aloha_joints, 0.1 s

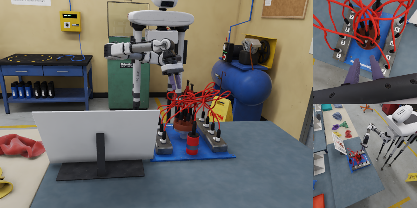R joints 71 97 -72 128 95 -78 30, 675 9 256, 36 21 -91, 51 -86 0, 25. Torso joints 674. Base. Camera 1907 -282 605, -93 14 -33, 14 99 4
[1.243, 1.699, -1.261, 2.241, 1.651, -1.353, 0.518, 0.22, 0.674, 0.000, 0.000, 0.000]

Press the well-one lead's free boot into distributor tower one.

[1.219, 1.794, -1.170, 2.146, 1.845, -1.494, 0.468, 0.54, 0.675, 0.000, 0.000, 0.000]
